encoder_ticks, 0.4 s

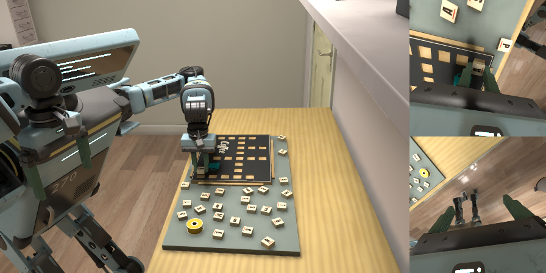R joints 163 50 -87 114 -51 109 -109, 367 -227 1136, 0 0 -100, 0 -100 0, 110. L joints 126 73 -96 136 90 -87 -7, 367 297 862, 0 -2 -100, -94 -34 0, 26. Torso joints 340. Base. Camera 929 -628 1505, -45 78 -44, 88 47 -7
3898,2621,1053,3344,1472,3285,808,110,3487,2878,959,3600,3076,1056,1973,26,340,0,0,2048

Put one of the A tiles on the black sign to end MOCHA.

3898,2621,1053,3344,1471,3285,808,110,3482,2878,957,3600,3071,1059,1972,0,340,0,0,2048
